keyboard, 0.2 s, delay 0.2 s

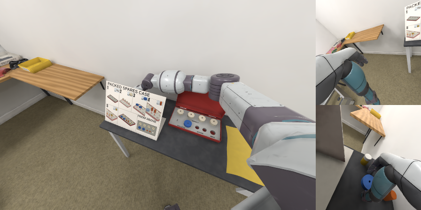R -166 667 671, 0 100 0, -83 0 56, 62, tips 21 17 153, 30 99 155, 6 99 154. L -635 374 23, 0 100 0, 38 0 -93, 119, tips 21 13 152, 30 -130 154, 6 -130 154. Base. Head -22 48. Camera 1487, 0 74 67, 100 0 0

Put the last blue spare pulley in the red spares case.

R> x9 thumb 0 7 0 index 0 -6 0 middle 0 -6 0
